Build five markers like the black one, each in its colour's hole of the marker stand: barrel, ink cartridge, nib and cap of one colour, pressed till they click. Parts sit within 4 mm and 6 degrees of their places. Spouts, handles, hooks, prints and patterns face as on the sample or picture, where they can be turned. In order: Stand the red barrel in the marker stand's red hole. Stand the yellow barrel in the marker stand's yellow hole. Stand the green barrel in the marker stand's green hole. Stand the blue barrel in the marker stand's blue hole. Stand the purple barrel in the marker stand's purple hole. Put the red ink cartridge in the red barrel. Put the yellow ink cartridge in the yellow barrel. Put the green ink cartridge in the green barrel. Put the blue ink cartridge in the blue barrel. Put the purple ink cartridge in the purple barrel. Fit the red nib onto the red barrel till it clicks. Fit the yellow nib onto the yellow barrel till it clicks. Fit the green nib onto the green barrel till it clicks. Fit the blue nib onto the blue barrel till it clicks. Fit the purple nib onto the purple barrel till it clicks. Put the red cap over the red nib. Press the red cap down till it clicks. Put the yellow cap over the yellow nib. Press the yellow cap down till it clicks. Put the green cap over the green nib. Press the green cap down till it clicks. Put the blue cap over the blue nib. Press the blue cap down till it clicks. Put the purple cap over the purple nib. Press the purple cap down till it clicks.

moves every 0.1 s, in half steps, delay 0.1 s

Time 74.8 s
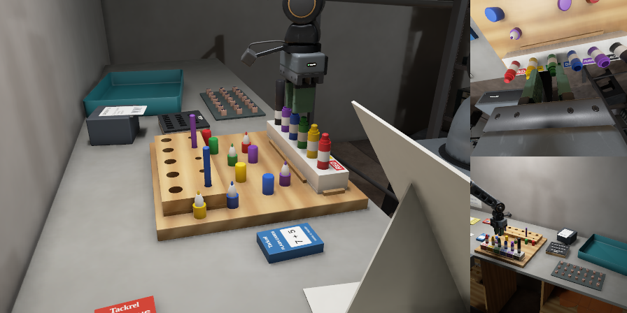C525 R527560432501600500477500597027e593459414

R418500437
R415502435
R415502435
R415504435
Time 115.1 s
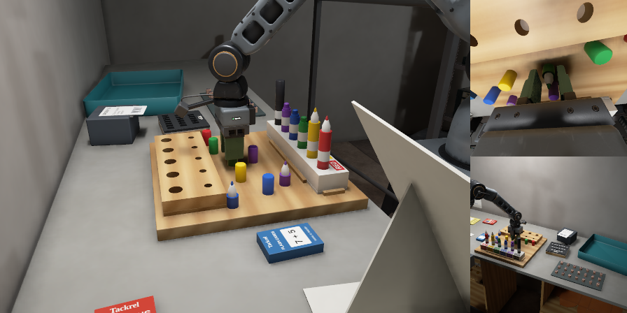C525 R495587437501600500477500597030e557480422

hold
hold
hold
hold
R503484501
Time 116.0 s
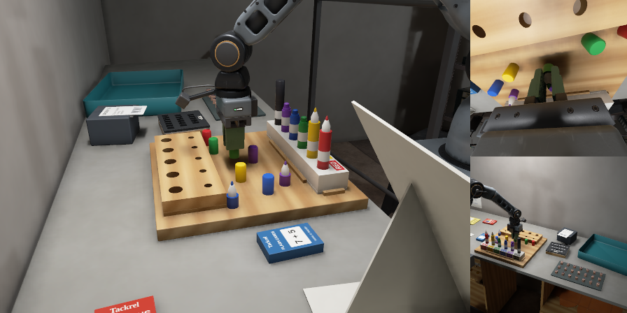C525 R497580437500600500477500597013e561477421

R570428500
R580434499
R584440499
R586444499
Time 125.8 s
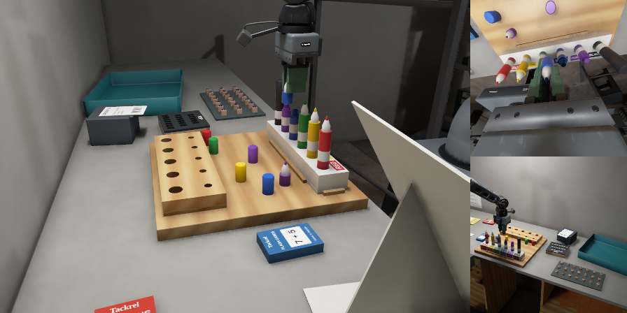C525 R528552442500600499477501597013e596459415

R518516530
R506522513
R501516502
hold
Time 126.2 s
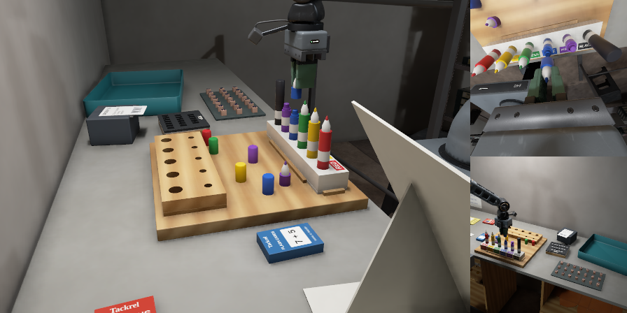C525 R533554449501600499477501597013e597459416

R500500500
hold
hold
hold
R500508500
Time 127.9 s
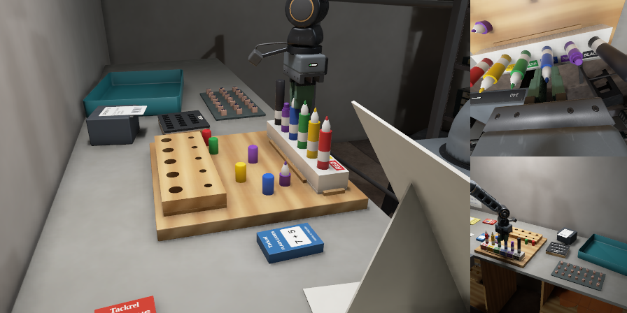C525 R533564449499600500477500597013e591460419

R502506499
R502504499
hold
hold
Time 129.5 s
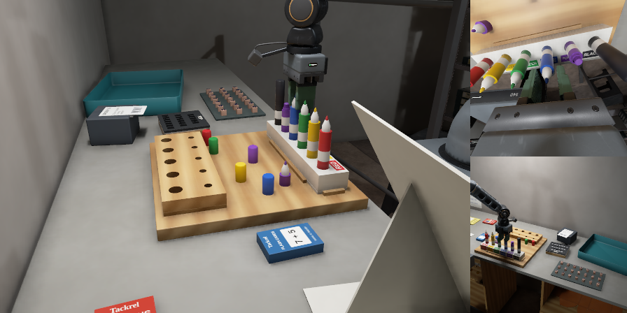C525 R532564449500600500477500597030e591460419

hold
hold
hold
hold
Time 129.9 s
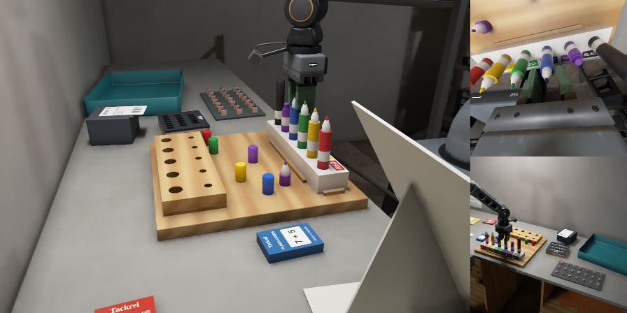C525 R532564449500600500477500597030e591460419

hold
hold
hold
hold
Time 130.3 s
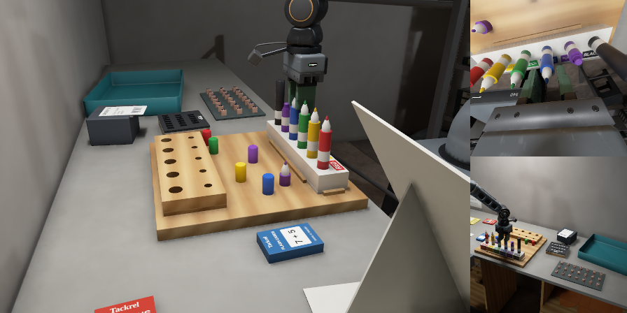C525 R532564449500600500477500597030e591460419

hold
R502484499499500498500
R502466499
R499448492500504500500
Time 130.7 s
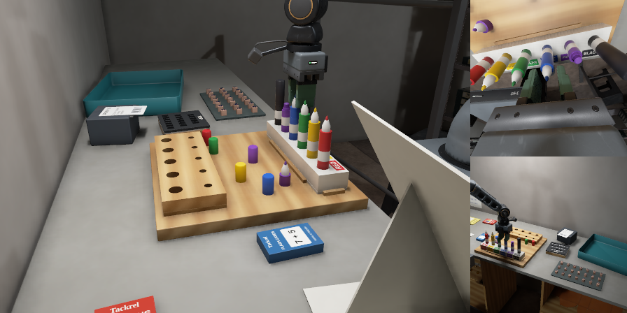C525 R533562449500600499477501597030e592460419

R494440483500512500500
R488448464500522500500
R482466447499530498500
R477492432500534500500
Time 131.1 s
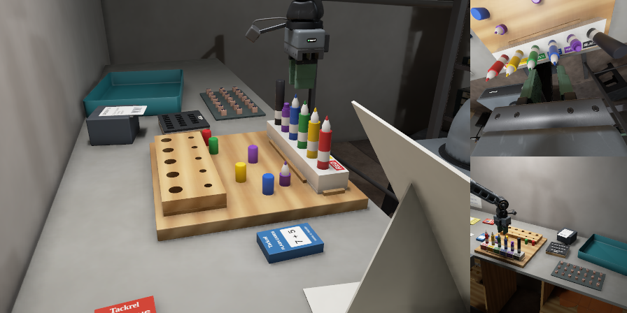C525 R531551444500600500488500599030e598458415

R475512424500536500500
R474528422500538500500
R475538426498538501500
R477550432498538501500
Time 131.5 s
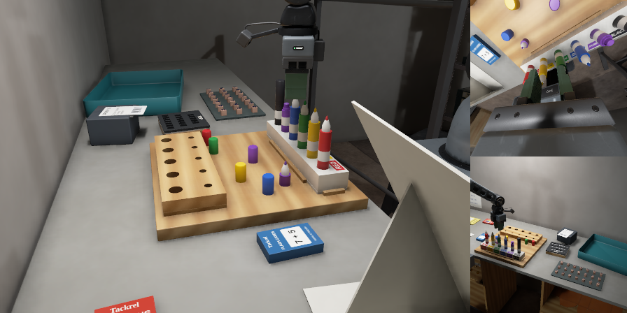C525 R526554428501600500514500599030e596459413

R479556437498538501500
R482564447500538500500
R487568460500538500500
R492564477500536500500
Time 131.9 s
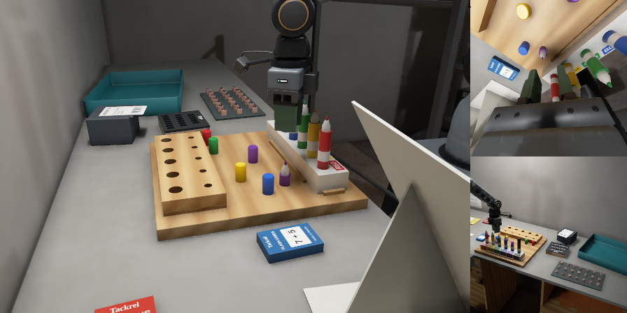C525 R521568416501600500543499590030e584462411

R496554489498532501500
R501538496498524501500
R499524498500514500500
R500512500501506502500
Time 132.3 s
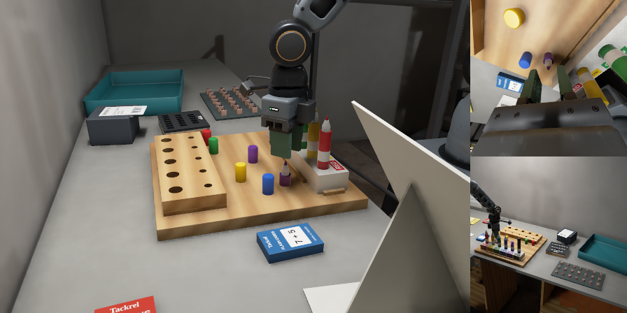C525 R521576414501600500558499581030e579464411

R500504500
hold
hold
R500512500
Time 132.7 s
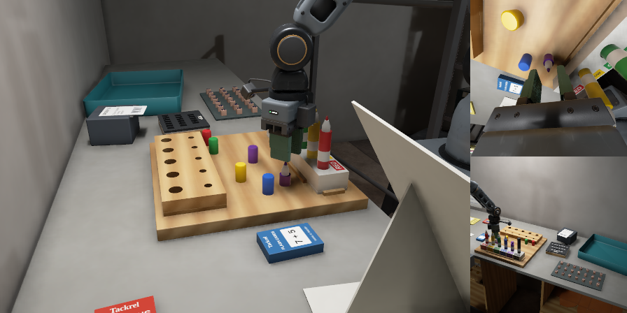C525 R521577414501600500559500580030e578464411

R500524500
R500536500
R500538500
R500532500
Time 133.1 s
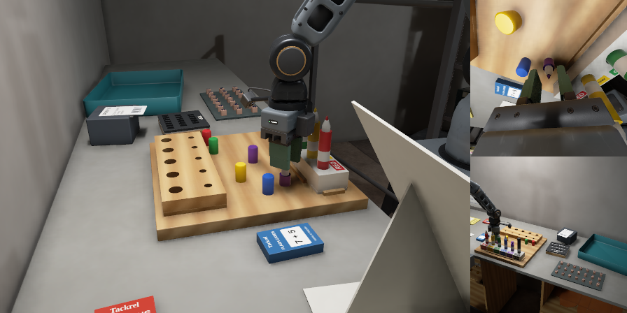C525 R521583414501600500559500580030e575466411

R500522500
R500512500
hold
hold
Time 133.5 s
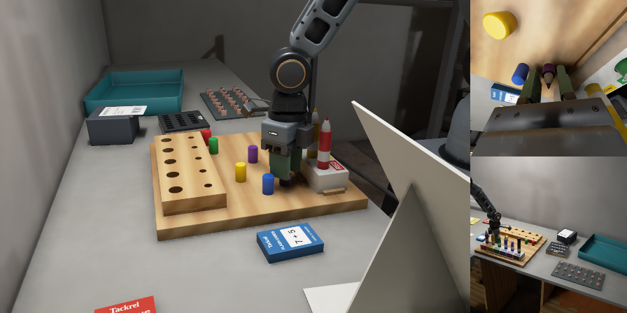C525 R521587414501600500559500580030e571468411

hold
R500498500499500498470
hold
hold
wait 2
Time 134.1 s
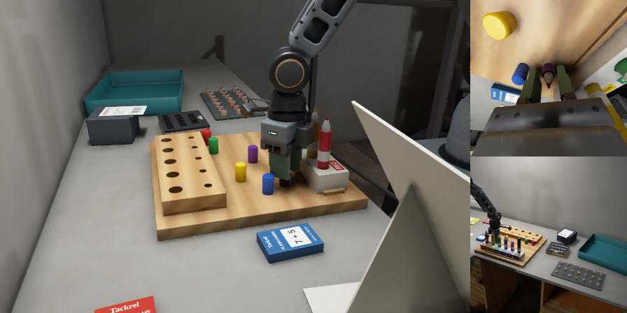C525 R521587414501600500559499580027e571468411

hold
hold
hold
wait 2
R500482500500498500500
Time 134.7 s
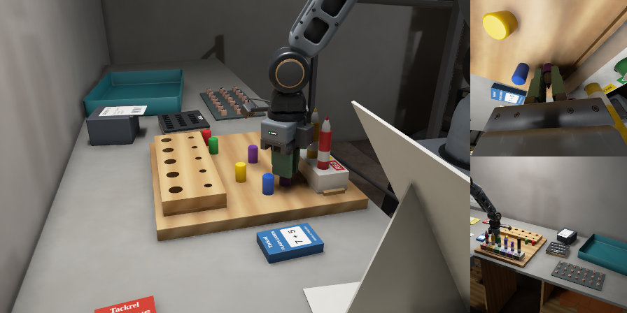C525 R521587414501600500559499580013e571468411

R500458500500494500500
R501424502501484502500
R500404506500474500500
R503394520500466500500
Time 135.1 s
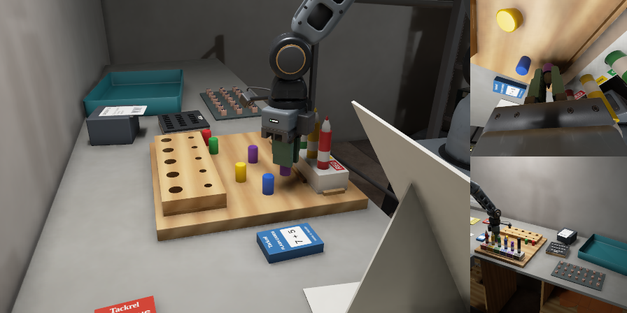C525 R521578414501600500555500583013e577465411

R504396539500462500500
R507410565500462500500
R509428585499462498500
R509448602501460497500
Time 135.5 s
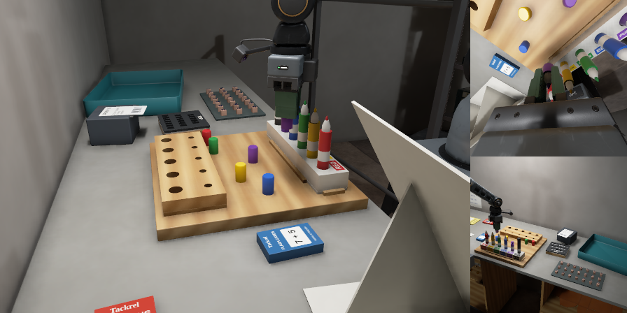C525 R522557422500600499532500595013e591460412

R511462610502460499500
R513476614502460499500
R513488614500460500500
R511510602502462499500
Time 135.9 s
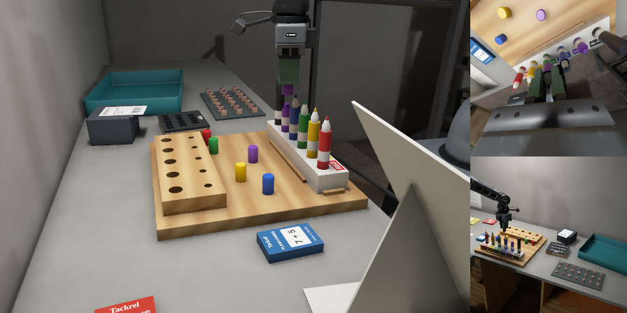C525 R524548443501600499504501600013e594459416

R511526583502466499500
R506534551502474499500
R501532523500484500500
R499522504500492500500
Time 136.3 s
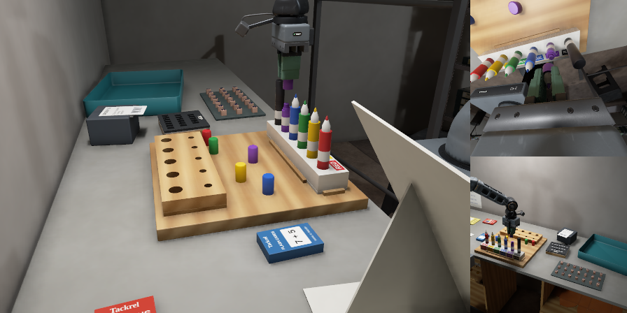C525 R527552460501600499480501598013e590461422

hold
hold
hold
R500510500
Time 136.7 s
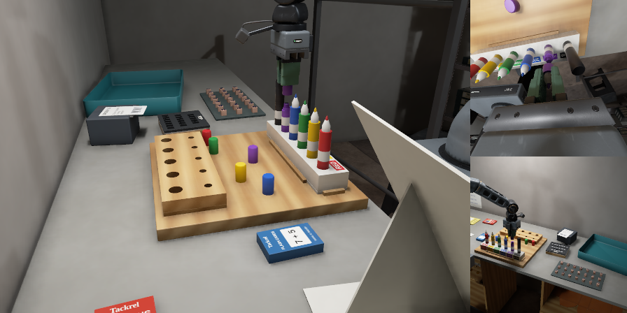C525 R527555460501600499477501597013e589462423

R500518500
R500528500
R500532500
R500530500
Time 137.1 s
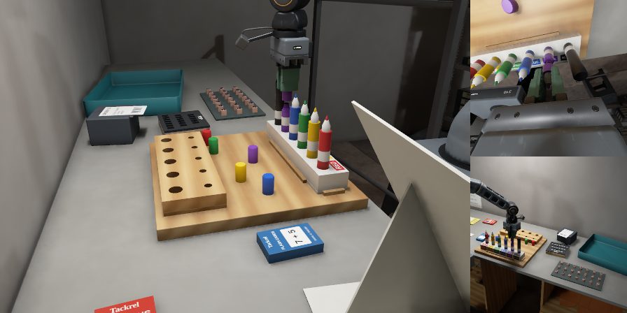C525 R527559460501600499477501597013e587462423

R501524502
R501522502
R500522500
R499518498
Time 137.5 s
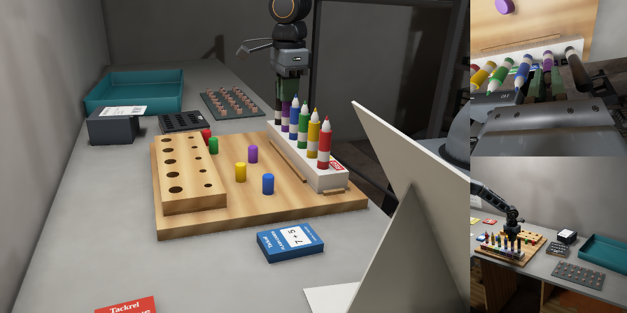C525 R527564461501600499477501597013e585463425

R502522499
hold
R502520499
R502512499
R502506499
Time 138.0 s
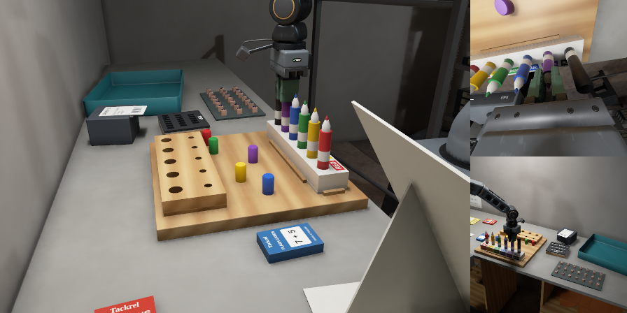C525 R526564461500600499477501597013e585464425

hold
hold
R500500500500500500500
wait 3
R500500500500500500517
hold
hold
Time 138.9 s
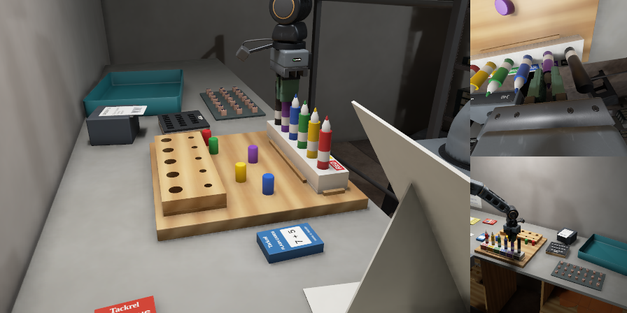C525 R526564461500600499477501597013e585463425

hold
hold
hold
hold
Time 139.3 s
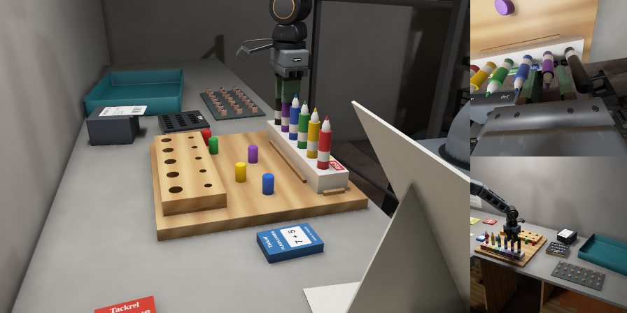C525 R527564461500600499477501597030e585463425

hold
R500486500499500498506
R499468498
R489444499
R475434502
R449456506
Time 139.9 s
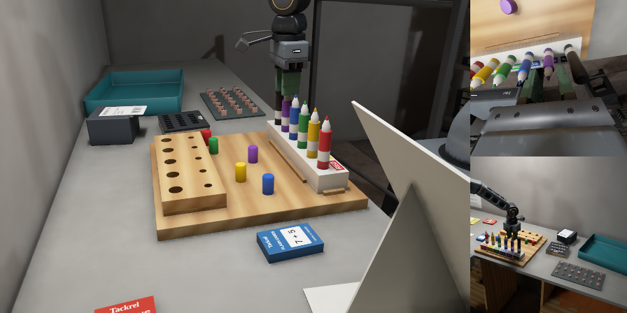C525 R526558461501600499477501597033e587462424

R427488509
R411524511500500500500
R409546511
R410560509
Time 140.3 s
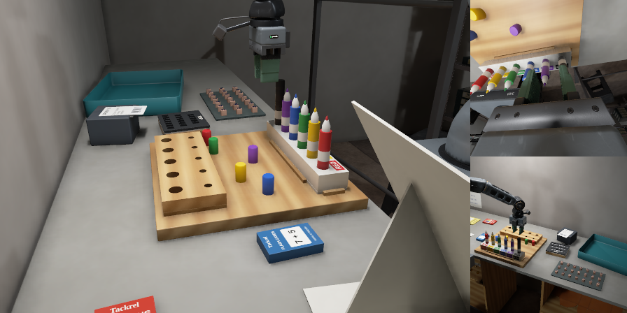C525 R512554463501600499477501597036e579466426

R413566510
R415570509
R419572510
R429568509
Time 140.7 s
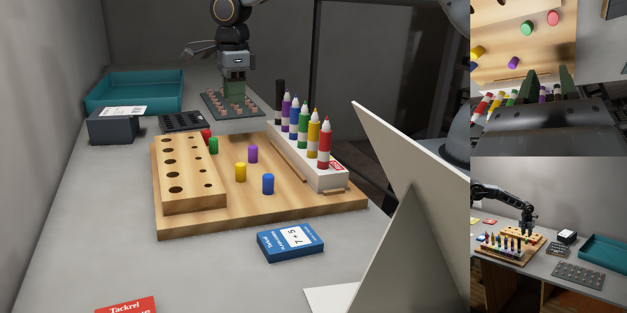C525 R494567465501600499477501597036e562479432

R445560506
R467546503
R486532503
R496516501
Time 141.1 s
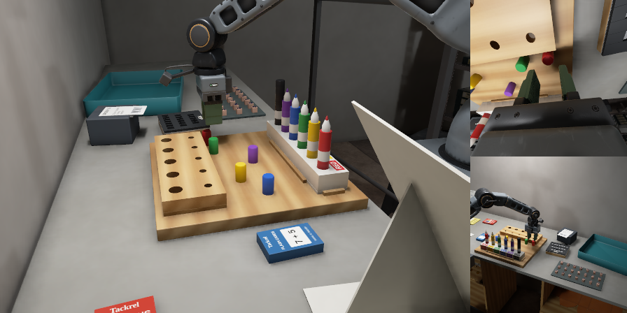C525 R483579466501600499477501597036e552491435

hold
hold
hold
R500512500
R502524499
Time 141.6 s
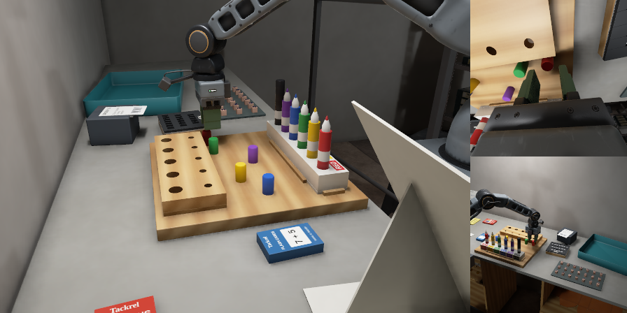C525 R482581466501600499477501597036e551493436

R502534499
R500534500
R500528500
R500520500
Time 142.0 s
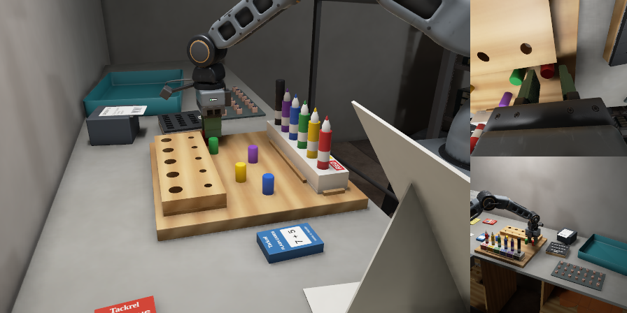C525 R483587466501600499477501597036e550495436

hold
R500504500
hold
hold
R500500500500500500464
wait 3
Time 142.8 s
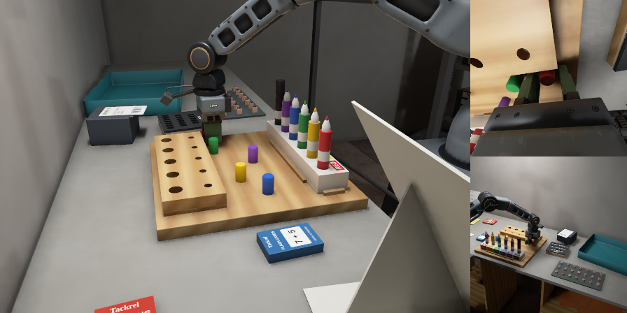C525 R483590466501600499477501597036e549497436

hold
hold
hold
hold
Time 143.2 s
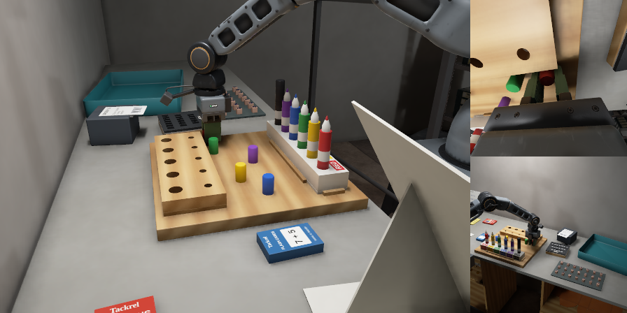C525 R483590466501600499477501597021e549497436

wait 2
R504482499
R508462493
R526444477
R543438458
